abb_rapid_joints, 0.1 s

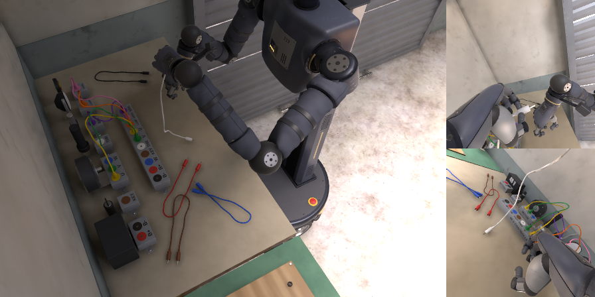R joints 12 16 -10 134 25 -103 3, 434 -159 122, 1 0 -100, 91 42 0, 16, tips 17 25 106, 17 68 108, 6 44 75, -10 40 66, -22 39 60. L joints 68 20 -44 100 93 -72 4, 465 -70 354, -23 -43 -87, -34 88 -34, 1, tips 18 -35 106, 19 -56 108, 6 -46 62, -10 -43 56, -22 -42 51. Torso joints 757. Base. Camera 751 811 1214, -26 -51 -82, -89 46 0
T_ROB_R: MoveAbsJ [11.7,15.6,-10.0,134.4,24.8,-103.1,2.6], vmax, fine, tool0;
T_ROB_R: g_MoveTo 16.0;
T_ROB_R: Set_thumb [16.6,25.0,105.9];
T_ROB_R: Set_index [17.2,68.3,107.8];
T_ROB_R: Set_middle [6.5,43.5,74.5];
T_ROB_R: Set_ring [-10.2,40.0,66.0];
T_ROB_R: Set_little [-21.6,38.7,59.6];
T_ROB_L: MoveAbsJ [68.1,19.7,-44.4,99.9,93.3,-71.6,4.4], vmax, fine, tool0;
T_ROB_L: g_MoveTo 0.8;
T_ROB_L: Set_thumb [18.5,-35.0,105.8];
T_ROB_L: Set_index [18.7,-56.1,107.8];
T_ROB_L: Set_middle [6.0,-45.5,62.3];
T_ROB_L: Set_ring [-10.1,-42.9,55.8];
T_ROB_L: Set_little [-22.1,-41.6,50.8];
Set_torso [757.2];
Set_base [0.0,0.0,0.0];

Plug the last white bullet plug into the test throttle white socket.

T_ROB_R: MoveAbsJ [11.4,15.5,-10.1,134.4,24.8,-102.9,2.6], vmax, fine, tool0;
T_ROB_R: g_MoveTo 15.6;
T_ROB_R: Set_thumb [16.6,24.9,105.9];
T_ROB_R: Set_index [16.8,68.2,107.7];
T_ROB_R: Set_middle [6.5,43.7,73.8];
T_ROB_R: Set_ring [-10.2,40.0,65.9];
T_ROB_R: Set_little [-21.4,38.7,59.7];
T_ROB_L: MoveAbsJ [68.2,18.5,-44.7,96.5,93.0,-71.3,1.8], vmax, fine, tool0;
T_ROB_L: g_MoveTo 0.6;
T_ROB_L: Set_thumb [19.8,-49.9,97.9];
T_ROB_L: Set_index [21.5,-42.1,98.8];
T_ROB_L: Set_middle [6.0,-45.1,62.7];
T_ROB_L: Set_ring [-10.4,-42.7,56.3];
T_ROB_L: Set_little [-21.8,-41.5,50.7];
